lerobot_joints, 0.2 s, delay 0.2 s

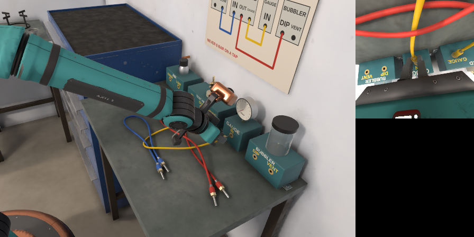R joints 21 3 116 31 18 -39, 762 -233 47, 71 -11 -69, 14 99 0, 13. Camera 232 -662 606, 51 62 -59, 79 -61 4
{"j1.pos": 21.2, "j2.pos": 3.1, "j3.pos": 115.9, "j4.pos": 31.4, "j5.pos": 17.8, "j6.pos": -39.3, "grip.pos": 12}

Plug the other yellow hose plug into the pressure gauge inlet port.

{"j1.pos": 21.0, "j2.pos": 4.3, "j3.pos": 114.5, "j4.pos": 31.1, "j5.pos": 18.1, "j6.pos": -39.0, "grip.pos": 0}
